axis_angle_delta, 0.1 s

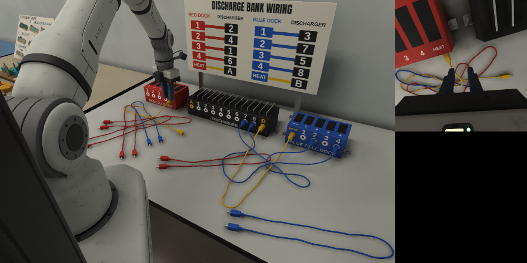R 659 -239 848, 0 0 -100, -84 -55 0, 26. Base. Camera -308 -173 1316, 82 -15 -56, -21 -98 -4

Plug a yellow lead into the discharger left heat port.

position: -4.2 -0.5 -0.5; rotation: 0.00 0.00 -1.00 26.8
base: 0.0 0.0 0.0
